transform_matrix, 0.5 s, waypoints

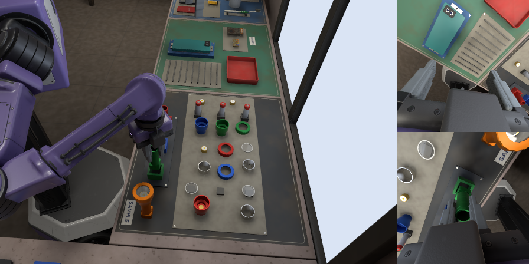R 300 -407 100, 1 0 -100, -98 -20 -1, 24. L 581 82 230, 0 0 -100, 0 -100 0, 94. Base. Camera 224 -873 722, 26 60 -75, 94 -35 4
right matrix: 0.202 -0.979 0.008 0.300 -0.979 -0.202 0.001 -0.407 0.001 -0.008 -1.000 0.100; gripper: 0.024
left matrix: 1.000 0.000 0.000 0.581 0.000 -1.000 0.000 0.082 0.000 0.000 -1.000 0.230; gripper: 0.094
base: 0.000 0.000 0.000

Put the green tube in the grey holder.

right matrix: 0.211 -0.978 0.007 0.299 -0.978 -0.211 0.001 -0.409 0.001 -0.007 -1.000 0.081; gripper: 0.016
